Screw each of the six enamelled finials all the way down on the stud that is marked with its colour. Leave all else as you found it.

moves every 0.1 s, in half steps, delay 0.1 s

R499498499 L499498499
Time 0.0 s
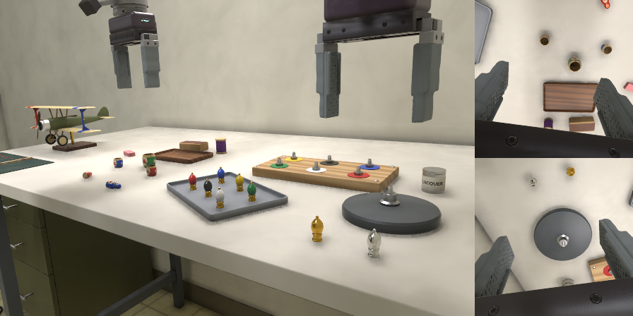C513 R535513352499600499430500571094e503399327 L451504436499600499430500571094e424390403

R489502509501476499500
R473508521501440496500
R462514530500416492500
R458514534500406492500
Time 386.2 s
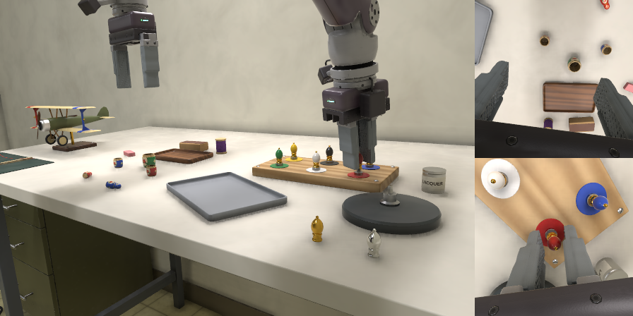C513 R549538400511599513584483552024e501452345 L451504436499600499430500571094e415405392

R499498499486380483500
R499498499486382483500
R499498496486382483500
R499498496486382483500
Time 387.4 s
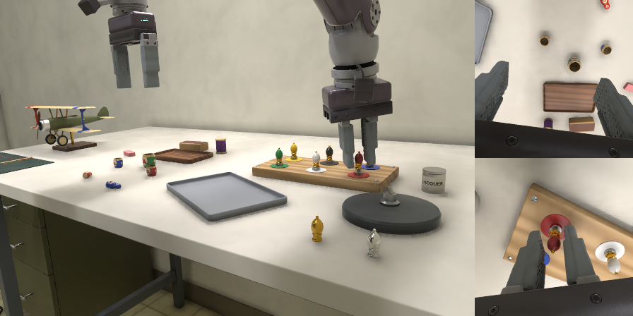C513 R549538400511598513401513489024e501452345 L451504436499600499430500571094e415405392

R499498499486382483500
R499498499486382483500
R499498499486382483500
R499498499486382483500
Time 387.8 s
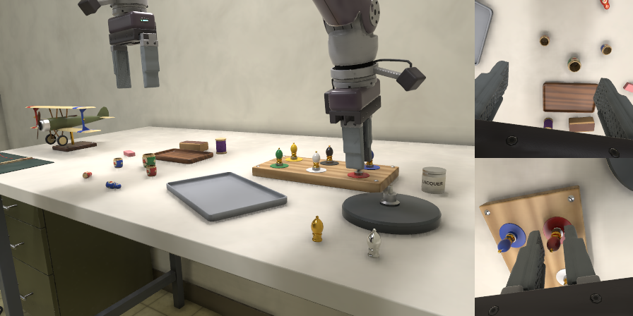C513 R549538400511599513458516411024e501452345 L451504436499600499430500571094e415405392

R500498497486382483500
R500498497486382483500
R499498499487390484500
R499498499493430490500
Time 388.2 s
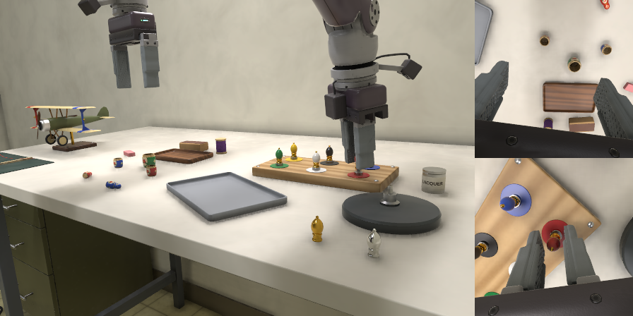C513 R549538400511599512534508406024e501452345 L451504436499600499430500571094e415405392

hold
R497498497500496500500
R497498497
hold
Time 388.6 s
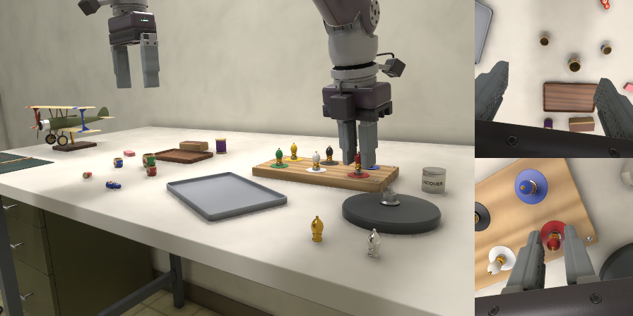C513 R549538400511599513562503421024e501452345 L451504436499600499430500571094e415405392

R500498497500502500476
R500498497501506501500
R499498499503516503500
R499498499507556507500
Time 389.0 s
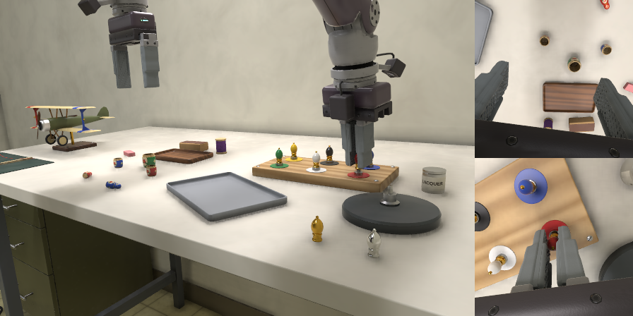C513 R549538400511599513559504419012e501452345 L451504436499600499430500571094e415405392

R499498499513596513500
R499498499516614515500
R500498497514618517500
R500498497516618518500
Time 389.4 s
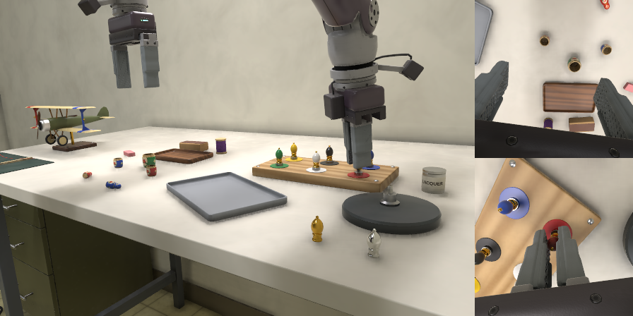C513 R549538400512598513493513401013e501452345 L451504436499600499430500571094e415405392

R499498499517618517500
R499498499516618515500
R499498499516618515500
R499498499517618514500
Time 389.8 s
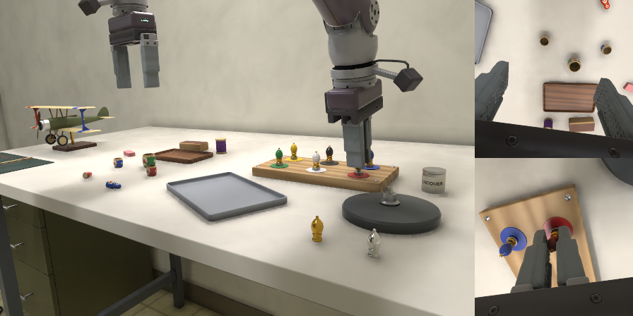C513 R549538400511599512418516445013e501452345 L451504436499600499430500571094e415405392

R499498499516618515500
R499498499516618515500
R499498499516620515500
R499498499516618518500
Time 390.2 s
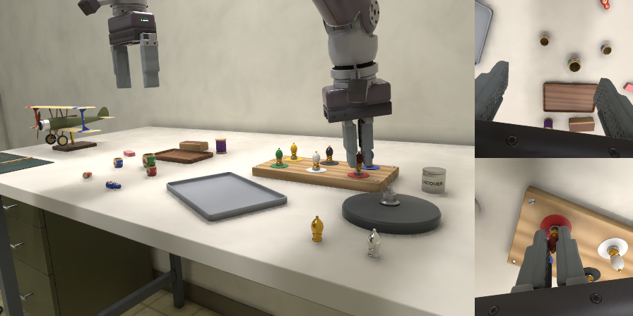C513 R549538400512598513405508531012e501452345 L451504436499600499430500571094e415405392

R497498497516618518500
R497498497516618518500
R499498499516618518500
R499498499516618518500
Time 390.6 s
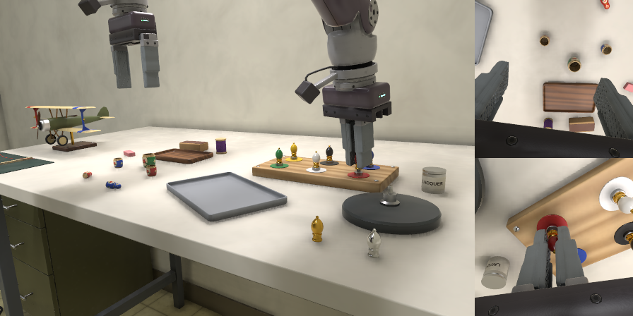C513 R549538400512599512464493593012e501452345 L451504436499600499430500571094e415405392

R499498499517618517500
R499498499516618515500
R499498499517620517500
R499498499517620517500
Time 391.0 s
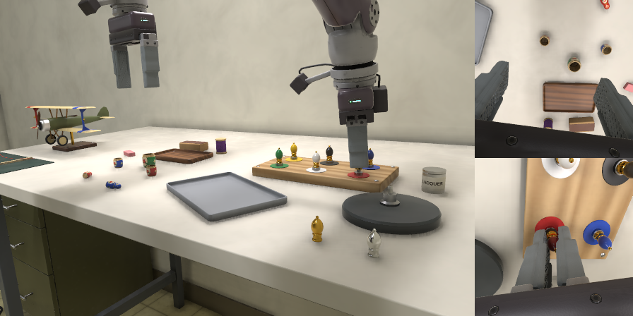C513 R549538400511599512550484585013e501452345 L451504436499600499430500571094e415405392

R499498499517618514500
R499498499517618514500
R499498499516618515500
R499500499514618517500
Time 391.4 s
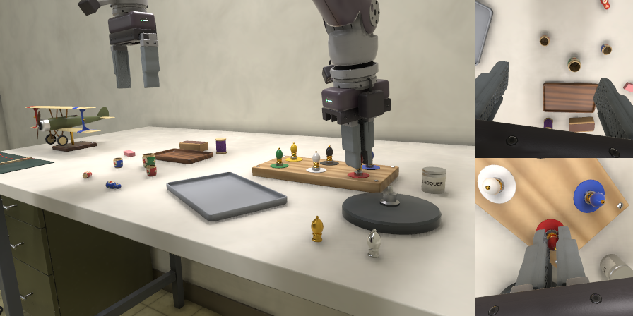C513 R549538400511599513598487512012e501452345 L451504436499600499430500571094e415405392

R499500499513610516500
R499500499509564508500
R499500499501508501512
R499500499494448494500
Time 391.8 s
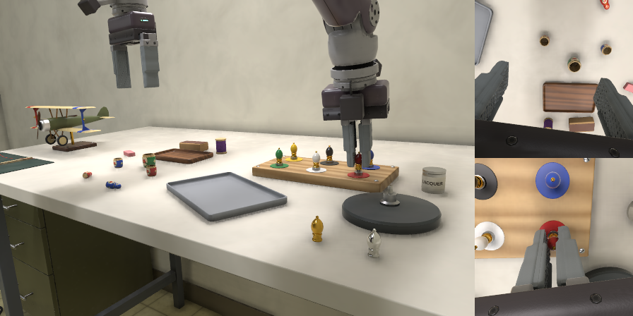C513 R549538400512598513588496453015e501452345 L451504436499600499430500571094e415405392

R500498497490404487500
R500496497489386483500
R497496497486382483500
R497498497486382483500
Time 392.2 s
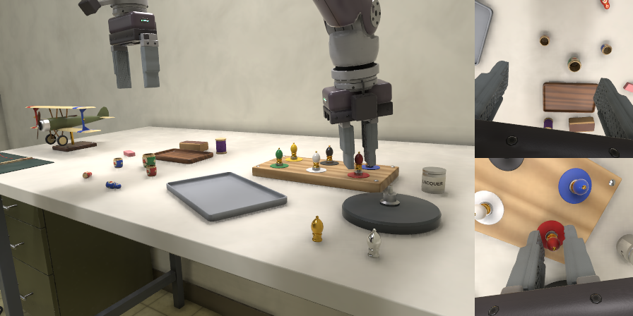C513 R549539400511598513599487510024e501452345 L451504436499600499430500571094e415405392

R499498499486382483500
R499498499486382483500
R499498499486380483500
R499498496486382483500
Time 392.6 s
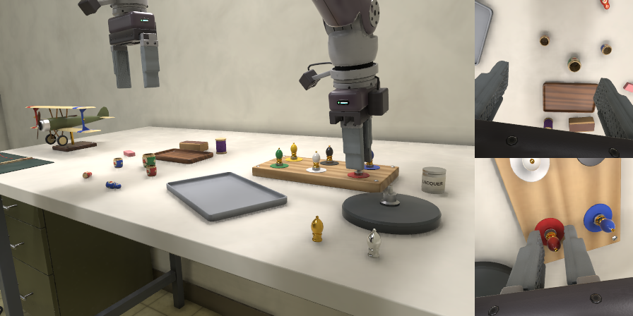C513 R549539400511598513542483589024e501452345 L451504436499600499430500571094e415405392

R499498496486382483500
R499498499486382483500
R499498499486382483500
R499498499486382483500
